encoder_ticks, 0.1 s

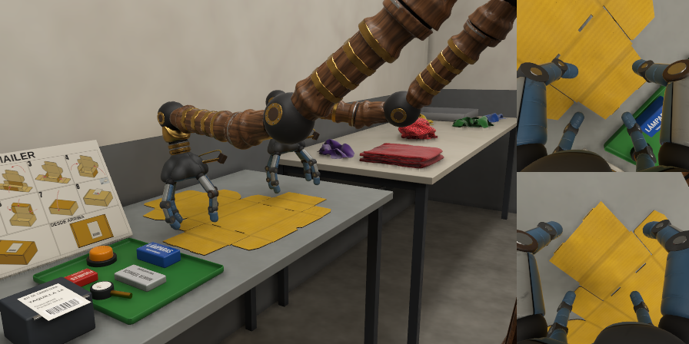R joints 13 39 -28 63 20 -110 -76, 733 -217 847, -22 1 -97, 3 100 0, 170, tips 0 -95 179, 95 0 179, 0 94 179, -95 0 179. L joints 10 44 -23 51 18 -106 7, 767 234 843, -23 1 -97, -97 3 23, 122, tips 0 76 179, 66 0 179, 0 -66 179, -66 0 179. Torso joints 457. Base. Camera -123 1105 1255, 59 -77 -23, -80 -60 -2
2196,2489,1731,2760,2280,797,1185,170,0,-95,179,95,0,179,0,94,179,-95,0,179,2157,2549,1781,2631,2248,846,2128,122,0,76,179,66,0,179,0,-66,179,-66,0,179,457,0,0,2048

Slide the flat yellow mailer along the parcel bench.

2196,2489,1731,2760,2281,798,1185,170,0,-94,179,95,0,179,0,94,178,-95,0,179,2158,2549,1781,2633,2247,847,2128,126,0,75,179,72,0,178,0,-72,178,-72,0,178,457,0,0,2048
